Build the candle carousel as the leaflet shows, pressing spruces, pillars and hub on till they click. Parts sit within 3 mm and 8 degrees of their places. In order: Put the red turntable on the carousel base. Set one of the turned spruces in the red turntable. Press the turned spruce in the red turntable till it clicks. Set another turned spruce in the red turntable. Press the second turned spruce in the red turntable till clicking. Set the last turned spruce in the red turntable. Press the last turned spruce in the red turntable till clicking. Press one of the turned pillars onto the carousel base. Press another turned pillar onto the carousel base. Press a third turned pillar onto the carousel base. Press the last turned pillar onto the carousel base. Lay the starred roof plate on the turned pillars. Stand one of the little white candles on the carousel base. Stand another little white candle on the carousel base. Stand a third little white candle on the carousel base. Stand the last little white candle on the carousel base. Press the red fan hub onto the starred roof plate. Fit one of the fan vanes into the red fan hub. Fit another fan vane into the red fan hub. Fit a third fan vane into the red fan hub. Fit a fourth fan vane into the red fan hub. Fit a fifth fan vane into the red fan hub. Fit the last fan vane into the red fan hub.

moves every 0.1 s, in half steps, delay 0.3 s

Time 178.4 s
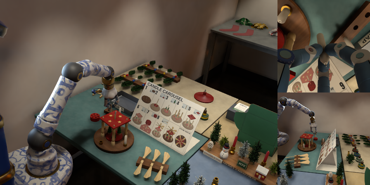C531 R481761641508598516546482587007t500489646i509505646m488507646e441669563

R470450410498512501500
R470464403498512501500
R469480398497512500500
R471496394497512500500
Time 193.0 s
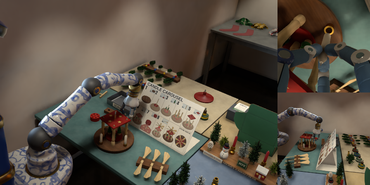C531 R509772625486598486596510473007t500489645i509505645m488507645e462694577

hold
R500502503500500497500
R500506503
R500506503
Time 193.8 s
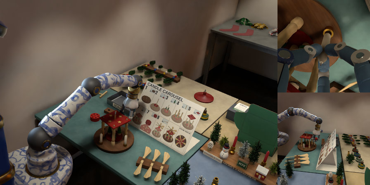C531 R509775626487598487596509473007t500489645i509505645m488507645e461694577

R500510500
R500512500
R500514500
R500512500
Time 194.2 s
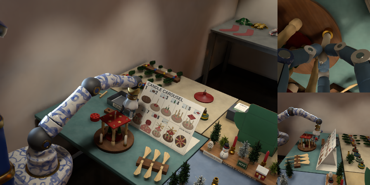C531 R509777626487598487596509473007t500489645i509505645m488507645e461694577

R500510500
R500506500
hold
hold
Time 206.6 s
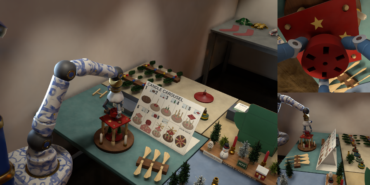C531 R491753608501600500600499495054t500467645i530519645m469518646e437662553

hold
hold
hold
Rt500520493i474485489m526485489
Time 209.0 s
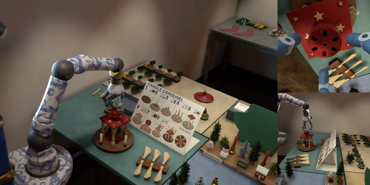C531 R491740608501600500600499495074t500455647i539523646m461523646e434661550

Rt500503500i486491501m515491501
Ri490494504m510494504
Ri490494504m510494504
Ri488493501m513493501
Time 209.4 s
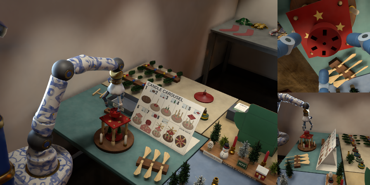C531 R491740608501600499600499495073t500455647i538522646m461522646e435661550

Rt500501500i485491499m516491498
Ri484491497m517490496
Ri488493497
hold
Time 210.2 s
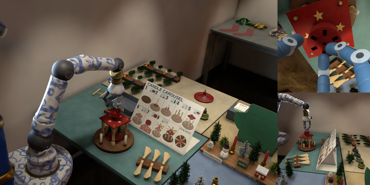C531 R491740608501600499600499495026t500459647i510506647m490506647e435661550

R525488484
R541494472500502500500
R562504456498506501500
R575514447498508501500
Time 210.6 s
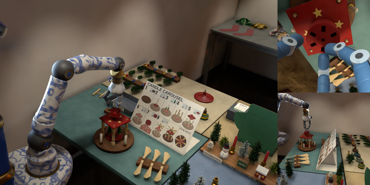C531 R492738607501600500600499495025t500459647i509505647m491505647e435661550

R583522444498508501500
R586528441498508501500
R586534441498510501500
R584538442498510501500
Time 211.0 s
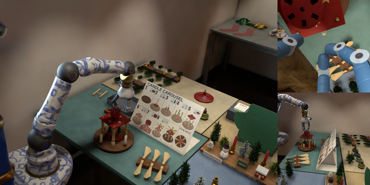C531 R507740597500600499600500491025t500459647i509505647m491505647e440663550

R581540445497508500500e560534493
R581542445497508500500e560538490
R580544443499510498500e561544495
R579548446499510498500
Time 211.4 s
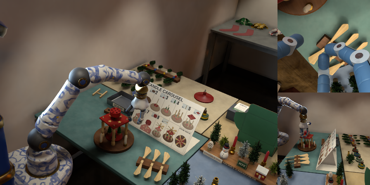C531 R525747584498600498599502484025t500459647i509505647m491505647e452669551

R578550447497508500500
R576556448497510500500
R573560451499510498500
R569564452499508498500
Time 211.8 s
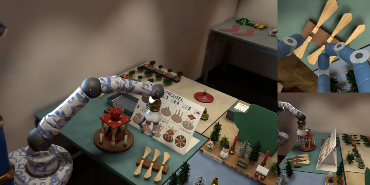C531 R543758572497600496597502477025t500459647i509505647m491505647e466679549

R559566459497506500500
R546562468499506498500
R530552480
R517540490
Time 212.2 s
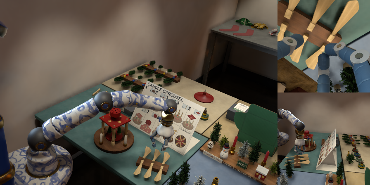C531 R559771561496600495596502471025t500459647i509505647m491505647e481695547

R508528497
R504518499500500500500
hold
R500502500
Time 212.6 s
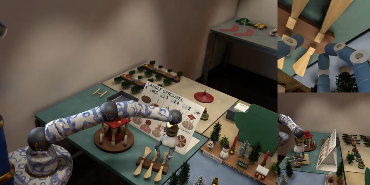C531 R564782557496600495595502469025t500459647i509505647m491505647e487707545

hold
hold
R500506500t500503500i497499500m502499500
R499514498t500505500i496497500m504498500
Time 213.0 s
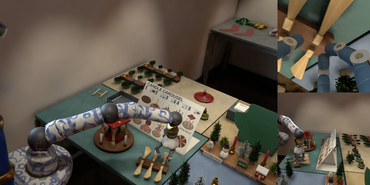C531 R565784557496600495595502468025t500459647i509505647m491505647e488709545

R497522500499500498500t500505500i496497500m504498500
R497526500t500505500i496498500m504497500
R499524498t500505500
R502520499t500505500i497499499
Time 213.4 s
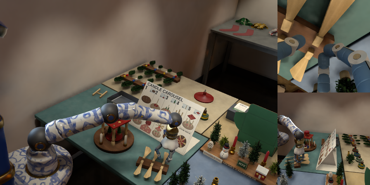C531 R565786557496600495595502468020t500462647i507504647m493504647e488709545

R500514500t500505500
R498510501t500506500
Rt500506500
R496502501t500506500
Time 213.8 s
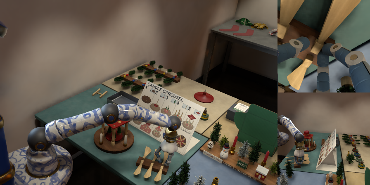C531 R564791557497600494595501468014t500469647i506502648m493502648e488710545

Rt500506500
Rt500502499i496498498m505499497
Rt500504498i491495495m509496495
Rt500507496i488494492m513493492
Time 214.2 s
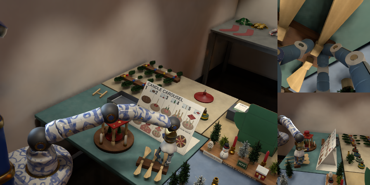C531 R564792557497600495595501468009t500475647i506503648m493503648e488710546

Rt500508496i486493491m514493491
Rt500508497
Rm514493492
R500498500
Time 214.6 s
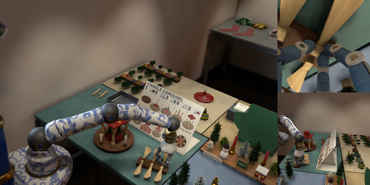C531 R564792557497600495595501468007t500477646i505502647m494502647e488709546

R500490500
R500478500
R498462501
R494450505
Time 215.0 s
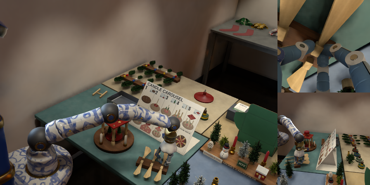C531 R564792557497600494595501468007t500477646i505502647m494502647e488709546

R479440515500502500500
R464434529500504500500
R448430544500506500500
R437430549502508499500
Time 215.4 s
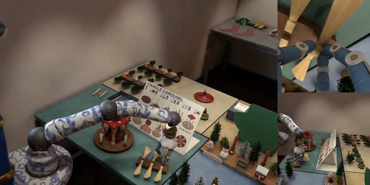C531 R563783558497600495595501468007t500477646i505502647m494502647e486706546

R432432553502510499500
R429436555503510500500
R428438558501510502500
R428440558501510502500
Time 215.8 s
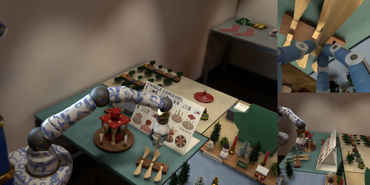C531 R551768568499600495593500464007t500477646i505502647m494502647e476690549

R425442560503510500500
R425444560503510500500
R425444560501510502500
R424448562501510502500
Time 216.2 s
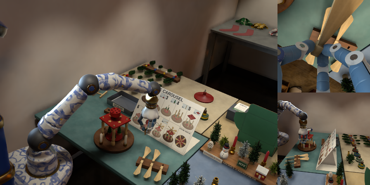C531 R535754580499600497590500457007t500477646i505502647m494502647e463677553

R424452562503510500500
R424452562503510500500
R424458562501510502500
R427464559500508500500
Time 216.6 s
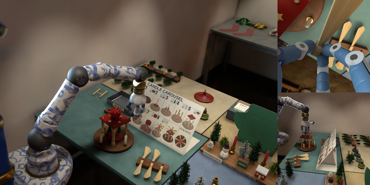C531 R518742594499600498586500450007t500477646i505502647m494502647e450669554

R440478550
R453492537501502502500
R472508523
R485520514
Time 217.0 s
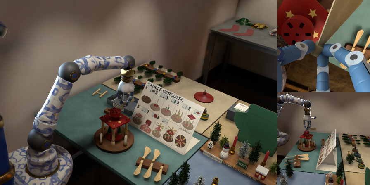C531 R502734607500600498583499444007t500477646i505502647m494502647e441665555

R495522506
R498516501
hold
hold
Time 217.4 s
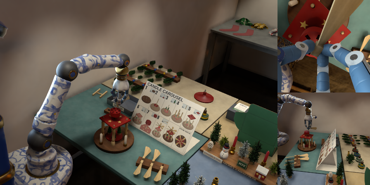C531 R497736611499600499583500444007t500477646i505502647m494502647e438664557

R502500499
hold
hold
hold
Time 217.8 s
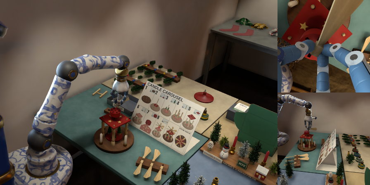C531 R496738612499600499583500444007t500477646i505502647m494502647e438665557

R500504500502502499500
R503506500500504500500
R503506500
R502508499
R499510498
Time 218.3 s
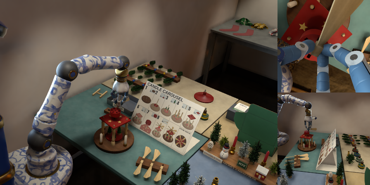C531 R497738612499600499582500443007t500477646i505502647m494502647e438664557

R500512500
R500514500
R500512500
R500512500
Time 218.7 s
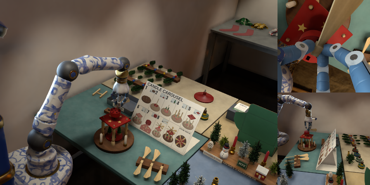C531 R497740612499600499582500442007t500477646i505502647m494502647e438665557

R500512500
R500510500
R500510500
hold
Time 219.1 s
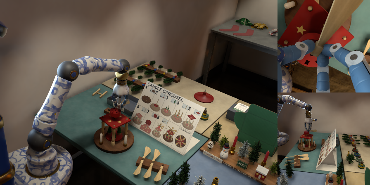C531 R497743612499600499582500442007t500477646i505502647m494502647e439665557

hold
hold
Rt500496499i502503500m498503500
Rt500497499
Rt500497499i502503500
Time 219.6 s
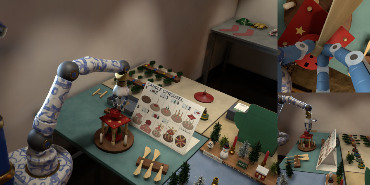C531 R497745612499600499582500442007t500477646i506501647m495502647e439665558

Rt500495500i501502500m498503500
Rt500493501
Rt500493501m498503500
Rt500493501m497503501
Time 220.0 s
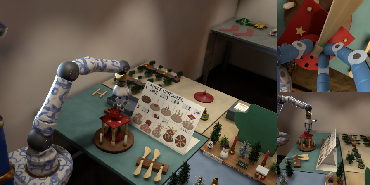C531 R497745612499600499582500442012t500474645i508504647m494503646e439665558

Rt500493500m496502501
Rt500495500m496502502
Rm496501502
Rm498500501
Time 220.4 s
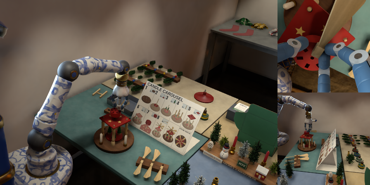C531 R497745612499600499582500442020t500465646i509505647m493505646e439665558

Rm499499501
R500500500m500498500
R502492499m501498500
R502482499m501499500
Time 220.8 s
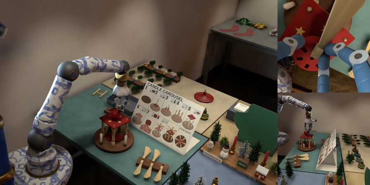C531 R497745612499600499582500442024t500461646i509505647m491505646e439665558

R500470497t500499500m501501500
R504462495m500502500
R514468485
R524478475t500499500
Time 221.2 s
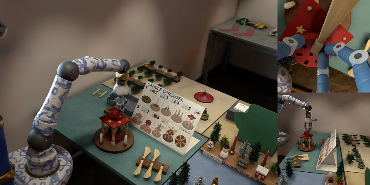C531 R497742611499600499582500442023t500460646i509505647m492503646e439665558

R536494458502496499500
R550508443502494499500
R559520432502492499500
R564528428502490499500
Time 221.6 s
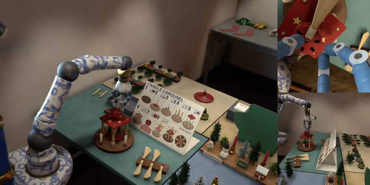C531 R500736608499600499582500442024t500459646i509505647m492505646e439665556

R562534426502490499500
R561540428502490499500
R560544430502490499500
R560546430500490497500
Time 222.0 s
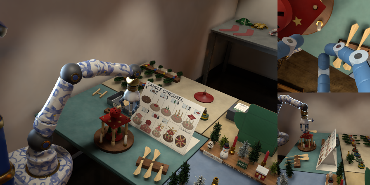C531 R514741592500600501586501448024t500459646i509505647m492505646e443665552

R559548432500488497500
R559552432502488499500
R557556436502490499500
R555560437500490497500
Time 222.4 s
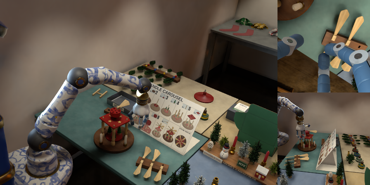C531 R527751577500600502589501455024t500459646i509505647m492505646e451668549

R550562440502490496500
R548566444503490498500
R540566453502492499500
R531562465500496497500e536530481
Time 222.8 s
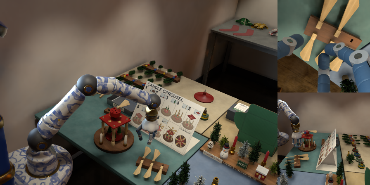C531 R540764563500600504593501463024t500459646i509505647m492505646e462674546

R519550479500498497500
R510538487
R504526495
R500516497
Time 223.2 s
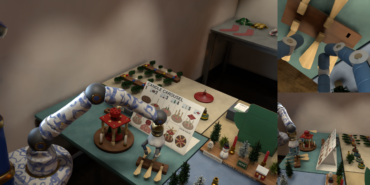C531 R548778553501600505595501467024t500459646i509505647m492505646e472682541

hold
hold
hold
hold
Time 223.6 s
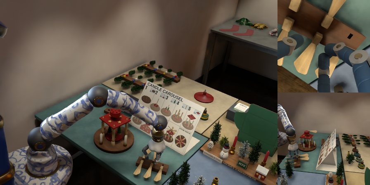C531 R548783552501600505595501468024t500459646i509505647m492505646e475685540

R500508500t500502500i497498499m501499500
R498516501t500504500i495497499m503498500
R498522501500498500500
R498526501t500504500m504498500
R500526500t500504501
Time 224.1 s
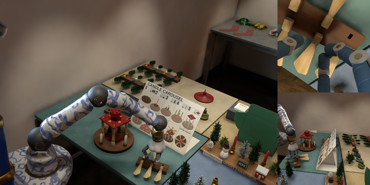C531 R548784552501600505595500468023t500459646i508505647m492505646e475685541

R500522500499500498500t500504500
R500514500t500505500i497499499
R500510500t500505500
R498506501t500505500
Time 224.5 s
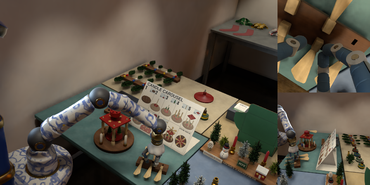C531 R548789552501600505595501469018t500464646i506503647m493503647e476687541

R497502502t500505500
Rt500505500
Rt500505500
Rt500505500
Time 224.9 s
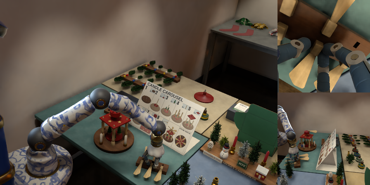C531 R548792552502600505595500468013t500471647i507502648m494503647e477688541

Rt500501500i495499498m503499499
Rt500504498i491496495m508496495
Rt500507497i487494493m512494493
Rt500508497i486493492m513493492
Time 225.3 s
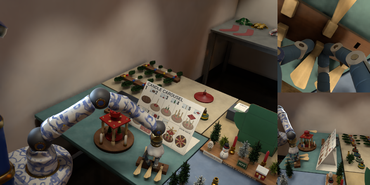C531 R548792553502600505595500469009t500476647i507503648m494503647e477687541

R497498500t500508497i486493492m513493492
R499490498
R500478500
R500462500
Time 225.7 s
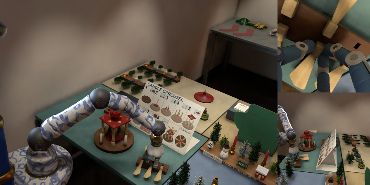C531 R548792553502600505595500469007t500477646i506502647m494502647e477687542

R497446502498502501500
R485432514500510503500
R472426523500518503500
R464430529498526501500
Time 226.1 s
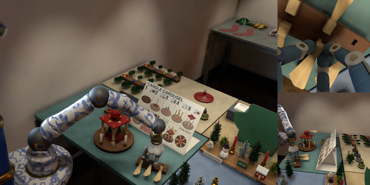C531 R548787553502600505595500469007t500477646i506502647m494502647e475685541

R459436535498534501500
R453440540500538503500
R451444541500536503500
R451450541500536503500
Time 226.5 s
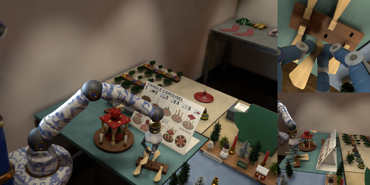C531 R544774556501600504591500459007t500477646i506502647m494502647e467677543

R449452545500536503500
R449452545500536503500
R446454545500536503500
R445456546500536503500
